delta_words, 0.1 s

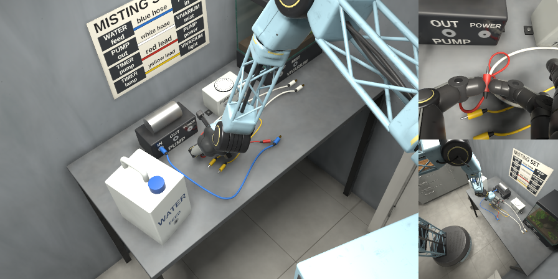R -94 1050 843, -31 76 57, 82 -10 57, 3, tips 0 -16 160, 30 94 177, 0 10 161, -30 95 177. Camera 1106, -6 78 63, 100 8 0

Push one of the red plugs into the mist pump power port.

R left 23 down 6 away 29 ccw 3 tipleft 1 close 3t500517489i500500500m500476483r500500500
